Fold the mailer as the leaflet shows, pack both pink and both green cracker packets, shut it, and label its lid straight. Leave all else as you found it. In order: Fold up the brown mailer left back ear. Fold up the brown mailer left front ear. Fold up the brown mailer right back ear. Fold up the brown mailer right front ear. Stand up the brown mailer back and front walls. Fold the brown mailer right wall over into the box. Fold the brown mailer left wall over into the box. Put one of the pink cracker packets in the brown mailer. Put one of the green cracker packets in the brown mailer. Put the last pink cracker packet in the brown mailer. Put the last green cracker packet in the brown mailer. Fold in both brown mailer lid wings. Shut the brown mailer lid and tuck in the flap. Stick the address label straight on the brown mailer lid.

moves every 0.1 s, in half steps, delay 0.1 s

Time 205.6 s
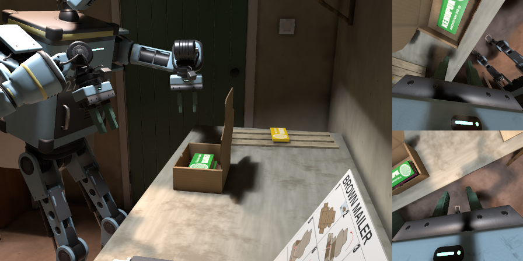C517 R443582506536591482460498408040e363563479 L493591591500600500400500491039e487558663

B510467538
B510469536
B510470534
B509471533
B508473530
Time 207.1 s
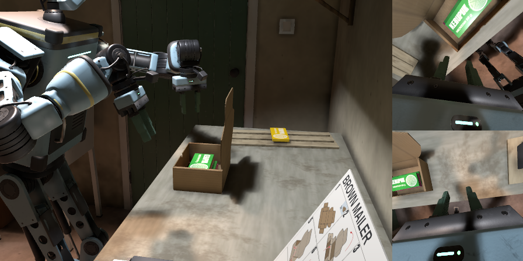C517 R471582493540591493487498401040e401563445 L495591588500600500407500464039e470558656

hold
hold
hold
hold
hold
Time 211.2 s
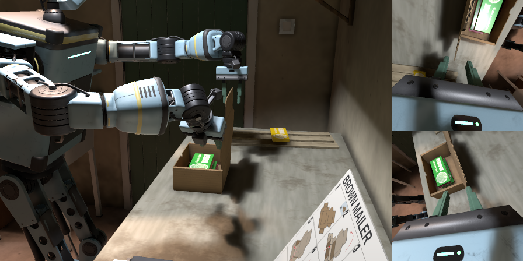C517 R513593511518569570596504471040e428554460 L533585598499599489401500516039e473541648

R529502496503478492500
R512502498501490496500
R503500496
hold
hold
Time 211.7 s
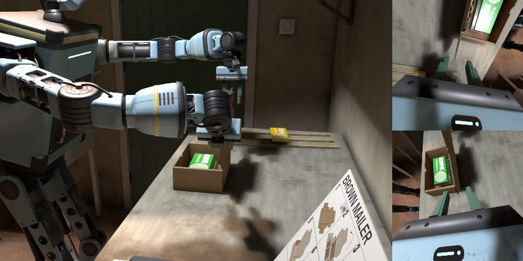C517 R518593510511567574599500485040e434554467 L533585598499599489401500516039e472541648

hold
hold
R502502500 L500500502
hold
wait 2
R499506504500502502500 L505512493502502502500
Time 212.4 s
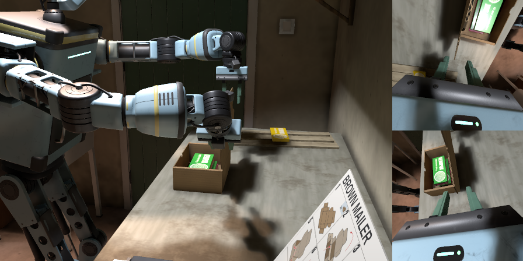C517 R518593510511567573599500485040e435554468 L533585598499599489401500516039e472541649

R498512510 L512522488
R500516514500502502500 L508526487500502502500
R503518519 L503526494
R502520523 L500530498
R503518521500500500460 L500528498500500500460
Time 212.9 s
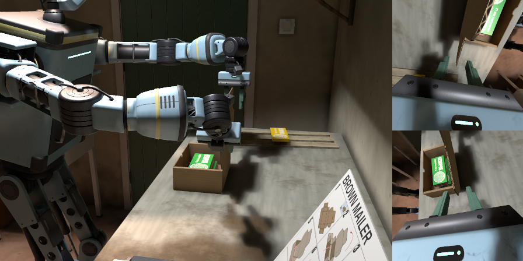C517 R519597514511567573599501483040e435557469 L534591596497599490401499517039e473544644

R502510511 L500516498
hold
R500500500
hold
hold
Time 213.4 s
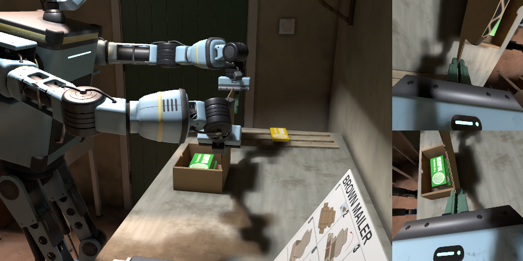C517 R519599516511567573599501483002e436557470 L534594595497599490401499517002e473545644

R500500500500502500500 L498500500500498498500
R494500501500516500500 L494502501500484498500
R487500504500532500500 L488502500500470498500
R481500505500536498500 L482502499500464498500
R481500507500536498500 L482502497498462498500e497504532
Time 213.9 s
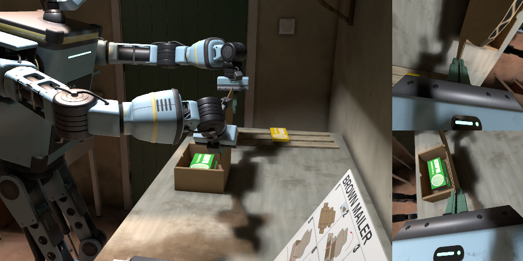C517 R517599516524568570595501468002e427558460 L532594596499599490400499502002e472547649

R483500507502536500500e460484457 L482502497499462496500e496502528
R484500510502536500500 L483502495499462496500e496506526
R484500512502536498500 L483502495499462496500e497506522
R484500512502536498500 L483504493499462496500
R484500514502536498500 L483504493497464495500
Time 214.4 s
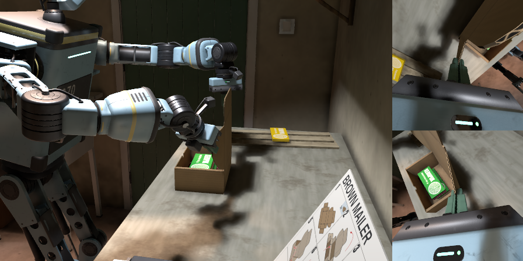C517 R513599518548566557577498437002e417553451 L527594595505599490406501467002e471548655

R485500516502534498500 L483504493497464495500
R485500516502534498500 L483504491497464495500
R487502518502534498500 L483504491497464493500
R487504518504534499500 L485504490497466493500
R489504520504534499500 L486504488495464493500
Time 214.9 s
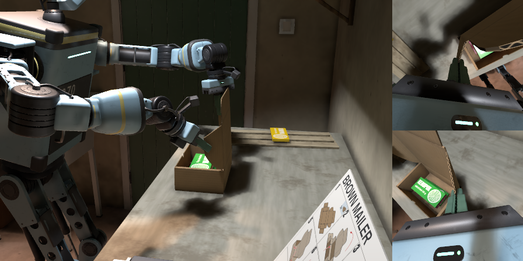C517 R509600522568564537551495414002e415554450 L522594593511599491423503437002e471550659

R491504521503534496500 L484506487495464491500
R491504521503536494500 L484506487494464489500e499504508
R493504521505536495500 L486506486493464491500
R495504519505534497500 L486506484493464491500
R495504519505534495500 L488506484494466489500
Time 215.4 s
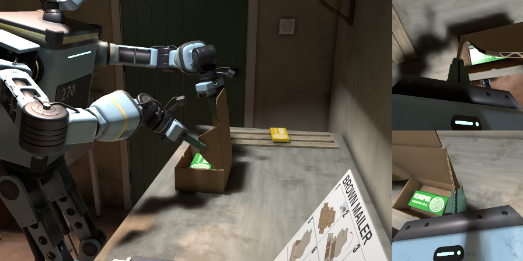C517 R506600526581558512518495402002e420566456 L517596590519598493450504413002e470552660

R495506519507536493500e530532541 L489506482492466489500
R495506519507536493500 L489508482492464487500
R497504520507534493500 L489508482492464487500
R497506520507534493500 L489508482490466486500
R497506518507534491500 L490510484490466486500
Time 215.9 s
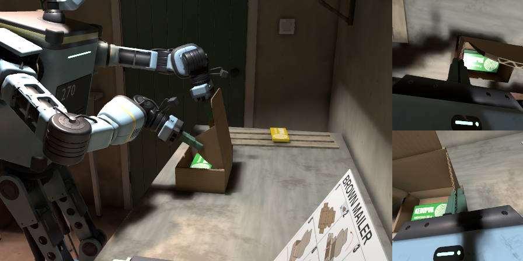C517 R504602531586549485483500401002e428576470 L514597586529596495483500401002e470556659

R494514513505522483500 L485516490491478478500
R487520508500508474500e492530515 L480524497493492468500e490520527
R481524505497502469500e485528504 L475528502496500463500
R483524503495500467500e483530505 L475530502496502463500
R485526504497498469500e483530507 L480530501495502465500
